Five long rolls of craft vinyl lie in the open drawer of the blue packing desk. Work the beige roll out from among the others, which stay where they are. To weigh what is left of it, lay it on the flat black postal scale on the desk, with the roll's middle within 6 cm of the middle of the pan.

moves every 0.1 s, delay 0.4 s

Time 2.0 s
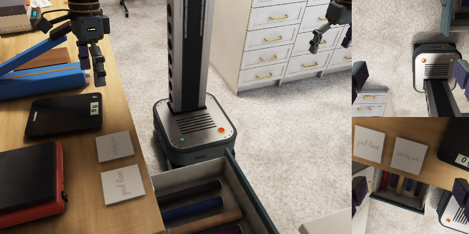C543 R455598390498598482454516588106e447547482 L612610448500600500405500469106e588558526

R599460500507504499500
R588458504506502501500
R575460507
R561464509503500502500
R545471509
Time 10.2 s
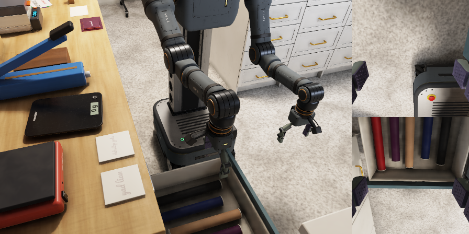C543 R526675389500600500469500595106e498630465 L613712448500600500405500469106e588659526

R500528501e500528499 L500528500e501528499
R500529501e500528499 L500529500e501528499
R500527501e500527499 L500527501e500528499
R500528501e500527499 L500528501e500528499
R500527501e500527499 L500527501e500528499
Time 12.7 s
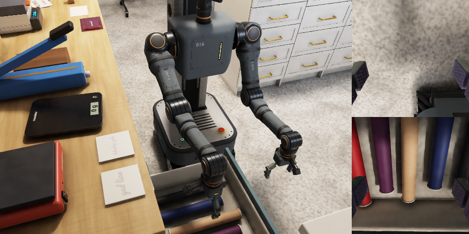C543 R526735389500600500469500595106e498689464 L613772448500600500405500469106e588718526

hold
hold
hold
L500500500
hold
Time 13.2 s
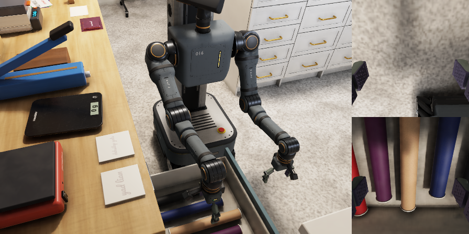C543 R526741389500600500469500595106e498698464 L613778448500600500405500469106e588727526

R500500500
hold
R500502500499500500460
R500508501499500500460
R500516501499501500460
R500526500
R500533500500501499460
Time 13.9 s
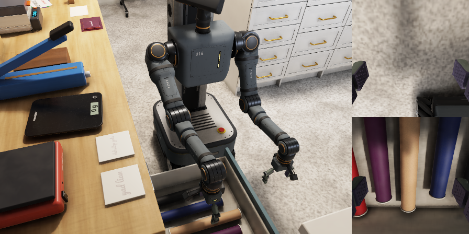C543 R526742389500600500469499595106e498697464 L613779448500600500405500469106e588727525

R500537500500500499462
R500537500
R500533500
R500528500
R500524500
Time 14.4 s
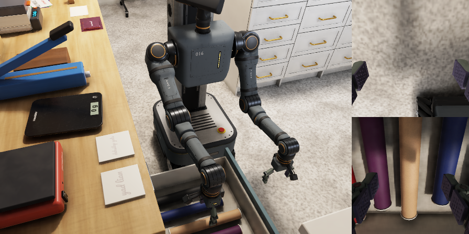C543 R526751389500600500470500595069e498699465 L613779448500600500405500469106e588727525

R500522501
R499520501
R499516501
R499509501
hold
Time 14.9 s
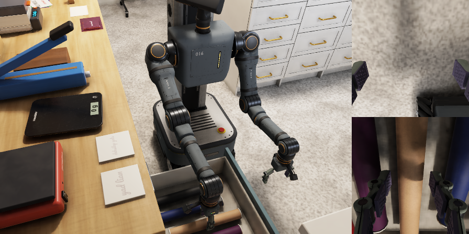C543 R527764389500600500470500595052e498698464 L613779448500600500405500469106e588727525

R500500501
R500499501499500500476
hold
hold
hold
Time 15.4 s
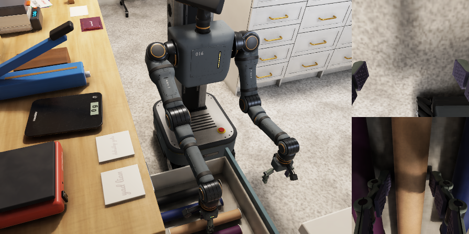C543 R526769389500600500470500595052e498697464 L613779448500600500405500469106e588727525

hold
hold
hold
hold
hold
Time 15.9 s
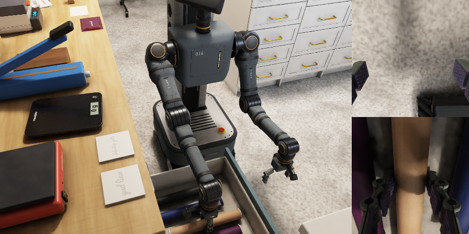C543 R527769389500600499470501595042e498697464 L613779448500600500405500469106e588727525

hold
R500499501
R500499500
hold
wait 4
R500496501e501494497 L500496500
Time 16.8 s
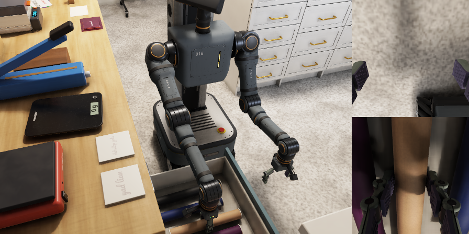C543 R527769388500600499470501595042e498696463 L613779448500600500405500469106e588727525

R500492501e501489498 L500492500e500493499
R500486501e501484498 L500486500e500487499
R500480501500500500500e500479498 L500481501e500482499
R499474502e500476499 L500476501e500478499
R499470502e500474500 L500472501e500474499
R499465502e500474501 L500467500e501472499
R499464502e500473501 L500465500e501471499
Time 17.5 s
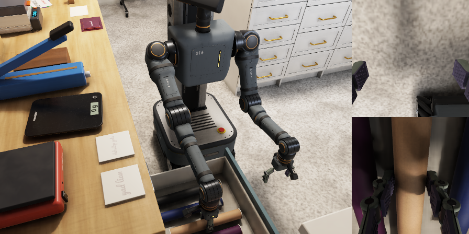C543 R527767388500600499470501595042e498693463 L613776448500600500405500469106e588724525

R500466501e500471500 L500468500e500471499
R500469501e500469499 L500471501e500472499
R500471501e501469498 L500472501e500472499
R500470501e500470499 L499472501e500472499
R499469501e500471499 L499470501e500472499
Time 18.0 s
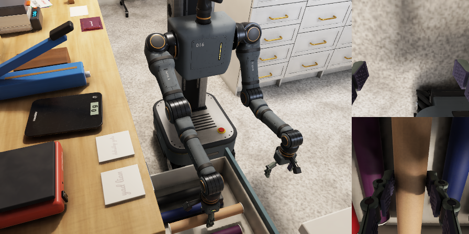C543 R527755388500600500470500595042e498683464 L613764448500600500405500469106e588713525

R499470501e500471499 L499472500e500472499
R499472502e500471499 L500472500e501472499
R499471502e500470499 L500472500e501472499
R500471502e500469498 L500472501e501471499
R500469501e501469498 L500471501e501471499
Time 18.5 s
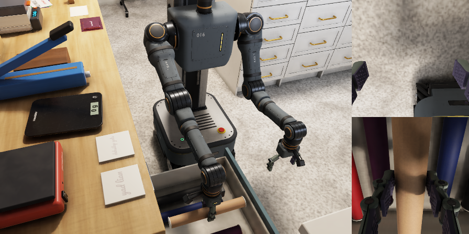C543 R527743388500600500470500595042e498672464 L613753448500600500405500469106e587702525

R500470501e501469498 L500472501e501472499
R500471501e500470498 L500472500e501472499
R499471502e500471499 L500471500e501472499
R499471502e500470499 L500472500e500472499
R499470502e500470499 L500471501e500472499
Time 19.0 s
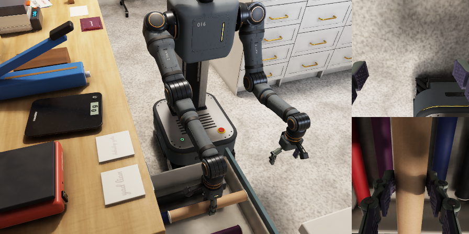C543 R527732388500600500470500595042e498660464 L613742448500600500405500469106e588690526

R499470501e500469498 L500471501e500472499
R500470501e500470498 L500471501e500472499
R500470501e500470498 L500472501e500472499
R500471502e500470499 L500472501e500472499
R499471502e500469499 L499472500e500471499
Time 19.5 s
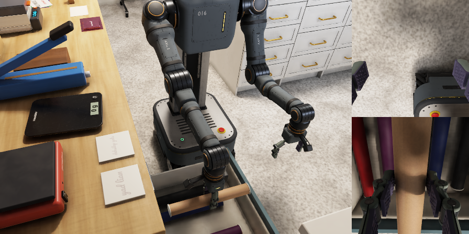C543 R527721388500600500470500595042e498649464 L613730448500600500405500469106e588679526

R499470502e500469499 L499471500e500471498
R499470502e500469498 L499471500e500471498
R499470502e500469498 L500471501e501471499
R499471502e501468498 L500472501e501471499
R500473502e501466497 L500474501e501471499
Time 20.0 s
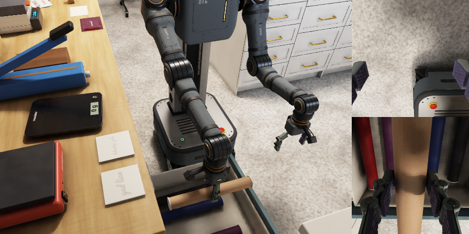C543 R527710388500600500470500595042e498638464 L613719448500600500405500469106e587668526

R500477501e501466496 L500478501e501473499
R500482501e501473497 L500484501e501479499
R499488502e501482497 L500489501e501487499
R499493502
hold
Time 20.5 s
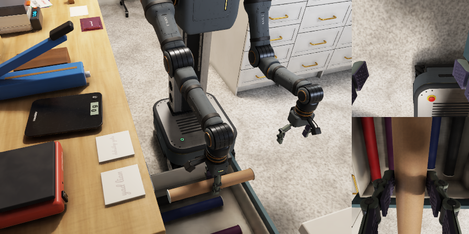C543 R527699388500600500470500595042e498626464 L613708448500600500405500469106e588656526

hold
hold
R499495502 L499497501
R499492502e500492499 L499493501e500494498
R499487502e500486499 L499488501e500489498
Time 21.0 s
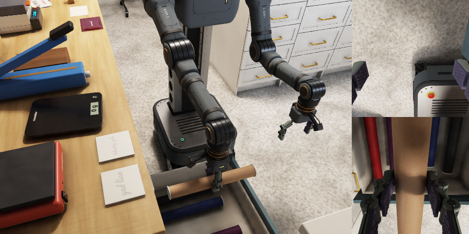C543 R527696388500600500470500595042e498622463 L613705448500600500405500469106e588653526

R500481502e501479498 L500482501e501482498
R500475502e501475498 L500478501e501477498
R500471502e500473499 L500473501e501474498
R499467502e500473500 L500468501e501472498
R499465502e500473500 L500466501e501472498
R499467502e500472500 L500468501e501472498
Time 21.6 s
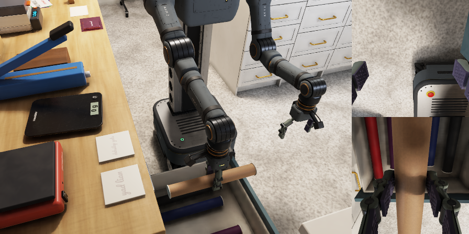C543 R527692388500600500470500595042e498618463 L612701448500600500405500469106e587649526

R499469502e500470499 L500471501e501472498
R499471502e500469498 L500472500e501471498
R499470502e500469498 L500472500e501471498
R499470502e500469498 L499471500e501471498
R499469502e500470499 L499470501e500471498
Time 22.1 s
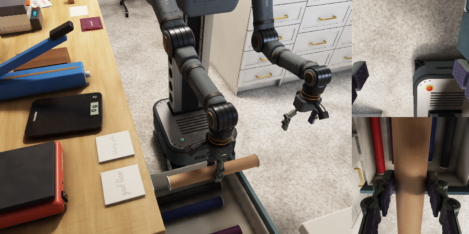C543 R527680388500600500470500595042e498608464 L613689448500600500405500469106e588638526

R499470502e501469498 L499471501e500471498
R500469502e501469498 L500470501e501471498
R500470502e501469498 L500472501e501472498
R500471502e501470498 L500472501e501472498
R499472502e500470498 L500473501e501472498
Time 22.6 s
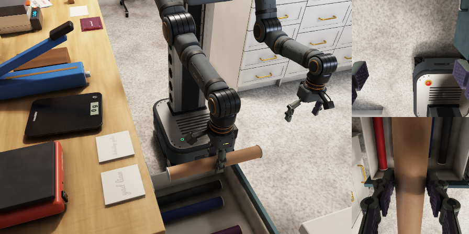C543 R527668388500600500470500595042e498597464 L613678448500600500405500469106e587627526

R499472503e500469498 L500473501e501472498
R499471503e500469498 L500472501e501471498
R499469503e500469498 L499470501e501471498
R499470502e501468498 L499471501e501471498
R499470502e501468498 L499471501e501471498
